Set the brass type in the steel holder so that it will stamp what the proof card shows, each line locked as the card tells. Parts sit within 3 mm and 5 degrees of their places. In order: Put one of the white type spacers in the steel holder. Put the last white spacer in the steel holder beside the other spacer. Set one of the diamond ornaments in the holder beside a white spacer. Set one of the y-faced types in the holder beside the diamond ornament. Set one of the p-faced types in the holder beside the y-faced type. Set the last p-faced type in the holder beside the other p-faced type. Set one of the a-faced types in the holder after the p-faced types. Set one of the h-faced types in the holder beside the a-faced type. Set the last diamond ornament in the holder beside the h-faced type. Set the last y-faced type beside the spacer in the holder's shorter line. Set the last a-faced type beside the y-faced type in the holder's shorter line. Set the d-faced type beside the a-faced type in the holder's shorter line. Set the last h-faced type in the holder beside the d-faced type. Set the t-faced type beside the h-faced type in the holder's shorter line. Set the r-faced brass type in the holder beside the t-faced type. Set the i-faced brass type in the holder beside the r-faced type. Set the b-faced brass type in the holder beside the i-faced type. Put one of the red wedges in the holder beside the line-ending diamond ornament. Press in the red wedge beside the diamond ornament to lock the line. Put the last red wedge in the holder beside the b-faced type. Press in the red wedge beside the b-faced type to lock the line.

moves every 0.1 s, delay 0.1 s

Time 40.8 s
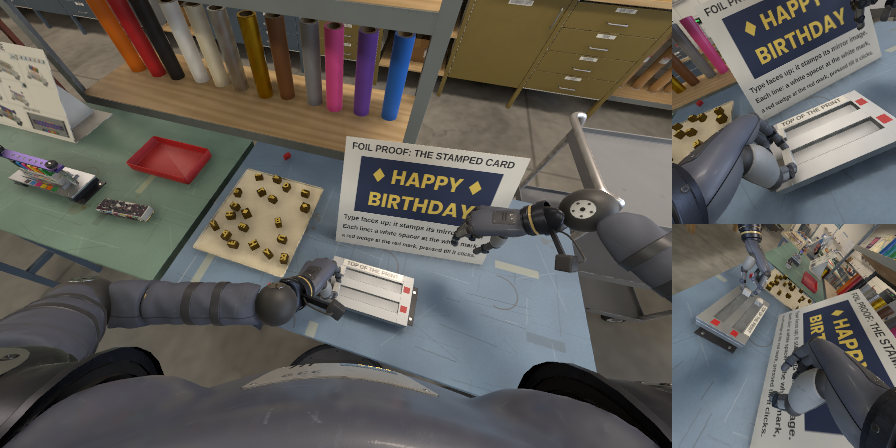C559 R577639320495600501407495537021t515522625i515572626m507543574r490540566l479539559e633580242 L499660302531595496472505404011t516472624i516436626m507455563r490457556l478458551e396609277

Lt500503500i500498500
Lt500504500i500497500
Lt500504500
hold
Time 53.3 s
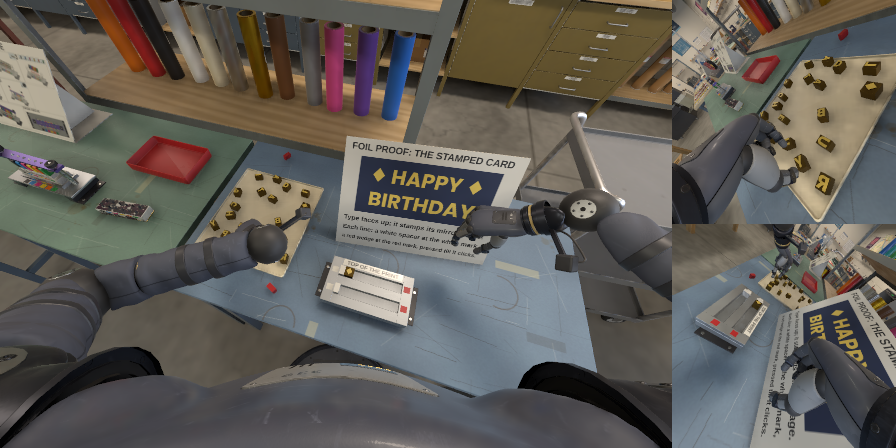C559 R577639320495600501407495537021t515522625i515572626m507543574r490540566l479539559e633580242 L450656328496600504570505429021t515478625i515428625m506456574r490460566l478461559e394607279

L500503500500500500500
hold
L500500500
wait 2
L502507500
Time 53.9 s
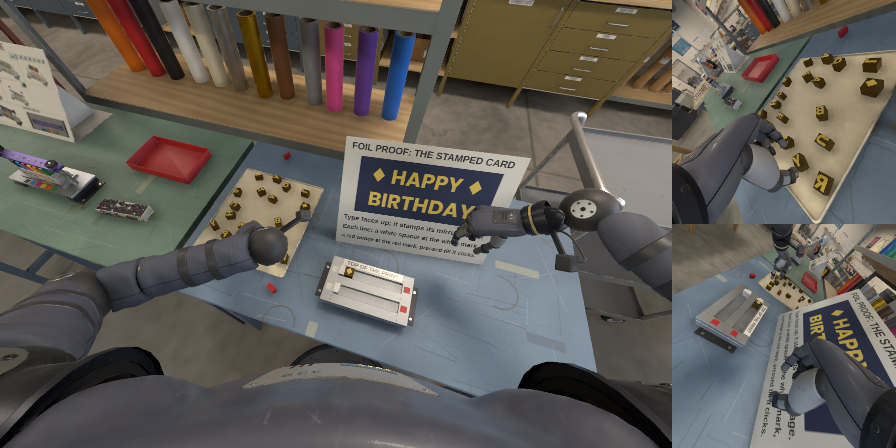C559 R577639320495600501407495537021t515522625i515572626m507543574r490540566l479539559e633580242 L450657328496600504570505429021t515478625i515428625m506456574r490460566l478461559e394607279

L504515500
L503518499
L502516499
L500510500
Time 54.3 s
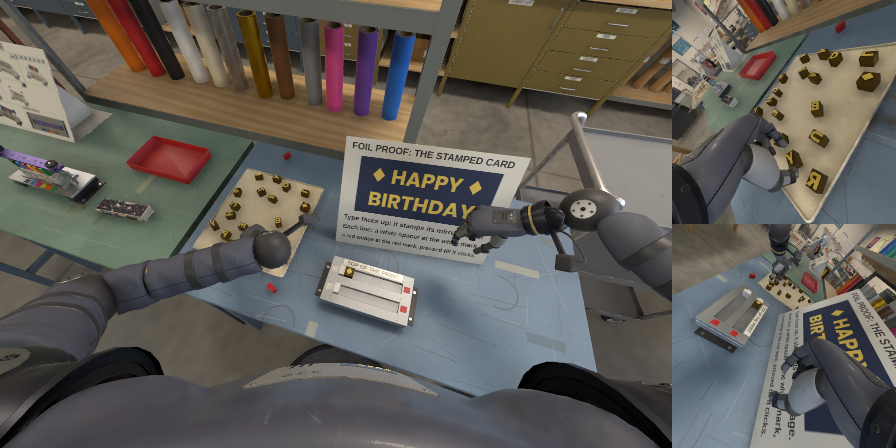C559 R577639320495600501407495537021t515522625i515572626m507543574r490540566l479539559e634580242 L451663328496600504570505429021t515478625i515428625m506456574r490460566l478461559e396609278

L500504500
hold
hold
Lt500495500i500502501
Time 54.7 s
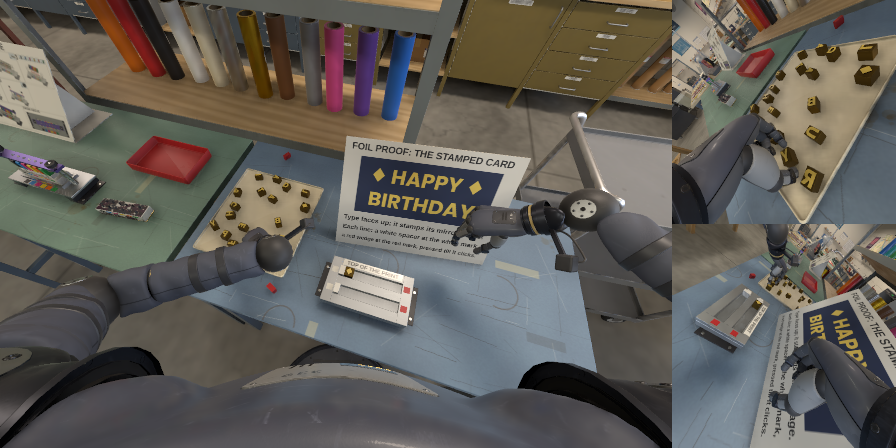C559 R577639320495600501407495537021t515522625i515572626m507543574r490540566l479539559e634580242 L451665328496600504570505429021t515478625i515428625m506456574r490460566l478461559e396610277

Lt500494500i500503501
Lt500494500i500504500
Lt500495500i500507500
Lt500495500i500506500
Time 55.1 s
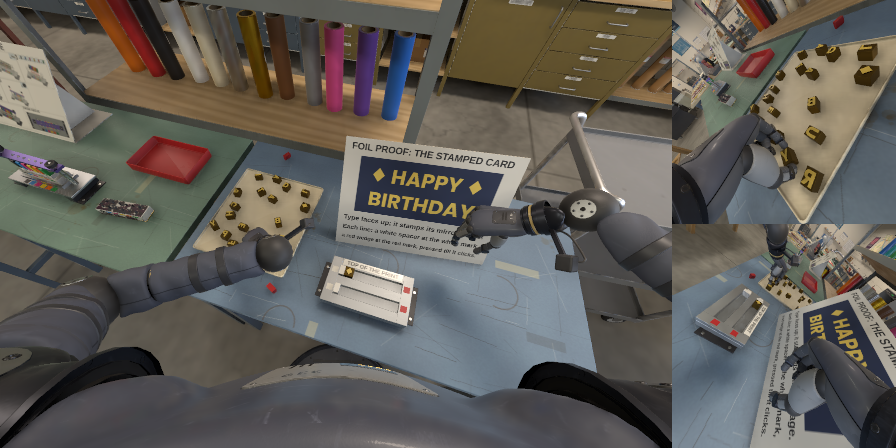C559 R577639320495600501407495537021t515522625i515572626m507543574r490540566l479539559e634580242 L451665328496600504570505429012t516472625i515432626m506456574r490460566l478461559e396610277

Lt500495500i500506500
Lt500495498i500505498
Lt501489496i502512496m500500497r500499498l501499498
Lt501482494i503518494r500500497
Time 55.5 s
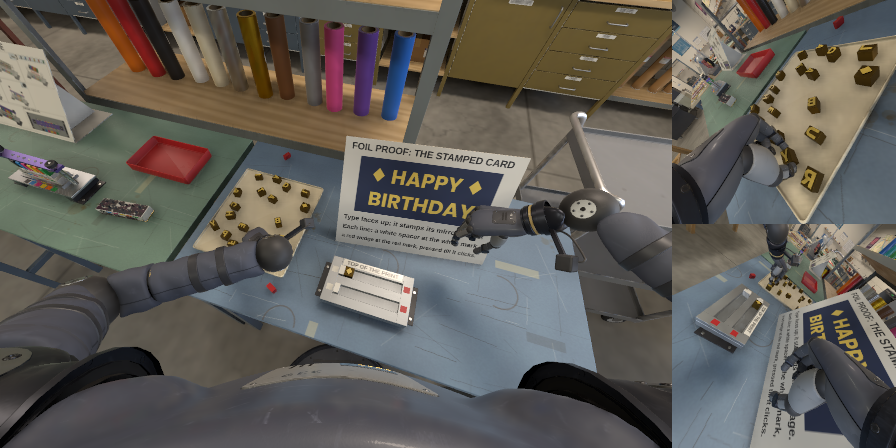C559 R577639320495600501407495537021t515522625i515572626m507543574r490540566l479539559e634580242 L451665328496600504570505429010t515471624i515435625m506456574r490460565l479461559e396610277

Lt502481494i503518494m500500497r500500497l501499497
L500497500t501481494m500500497r500500497
L500484500m500500497r500500497l500500498e496494505
L500470500m500500497r500500497l500500498e494490508
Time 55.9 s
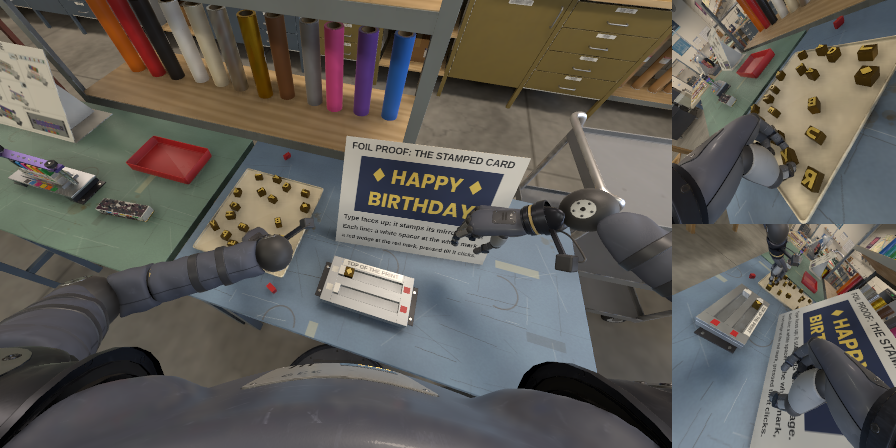C559 R577639320495600501407495537021t515522625i515572626m507543574r490540566l479539559e634580242 L451662328496600504570505429009t515470624i516435625m506456570r490460562l479460556e396609278

L501465499500501499500t502481494i502518494m500500497r500500497l500500498
L506468498500503500500
L519478495500509500500m500500497r500499497l500499498
L534487491499516500500
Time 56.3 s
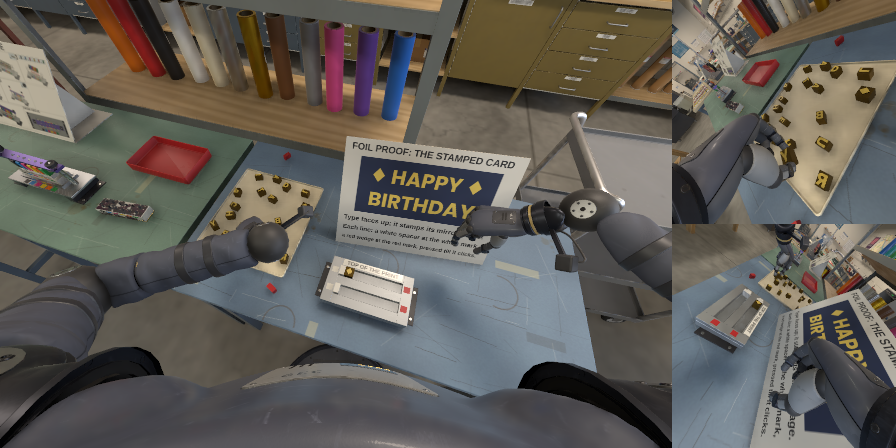C559 R577639320495600501407495537021t515522625i515572626m507543574r490540566l479539559e634580242 L455650327497600504565505425009t515470624i515436625m506456566r490460559l479460553e396606282

L548495486499524500500m500500497l500499498e520505514
L559498483500529500500r499499499e525506517
L563500481500531500500e529507517
L564500481500531500500e532506517
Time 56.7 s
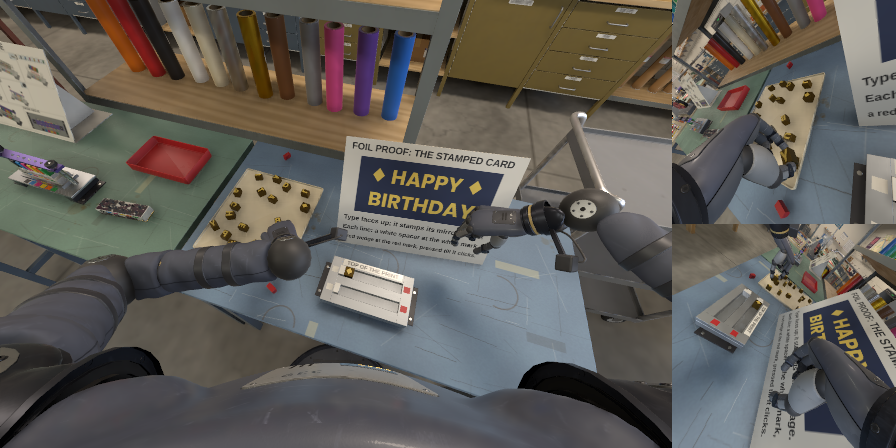C559 R577639320495600501407495537021t515522625i515572626m507543574r490540566l479539559e634580242 L478648320498600504531505405009t515470624i515436625m506456563r490458557l478459552e406609288

L564500481500531499500t503481494m500499499r500498499e533504517
L563500482500531499500e533502516
L557504483500529499500e530501513
L549509486500525499500e526501510
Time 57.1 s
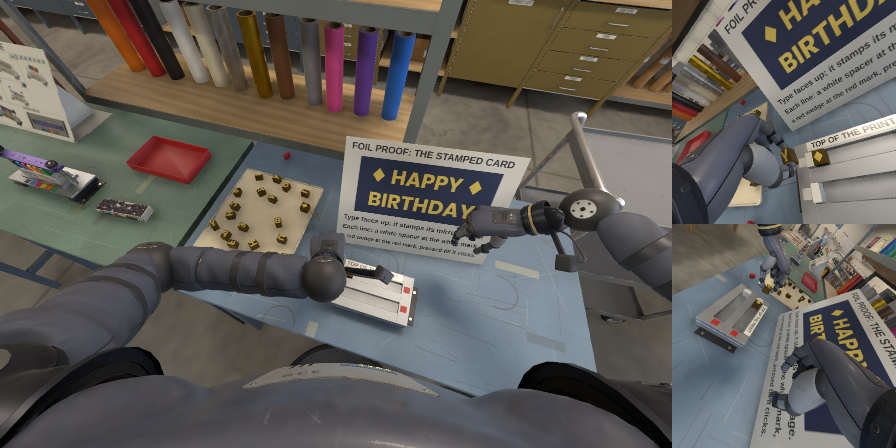C559 R577639320495600501407495537021t515522625i515572626m507543574r490540566l479539559e633580242 L505649313500600505486505401010t516470624i515436625m506455563r490457556l478459551e421610295

L532514491500516499500e516502504
L516516495500508499500
L505515498
L500511500500501500500
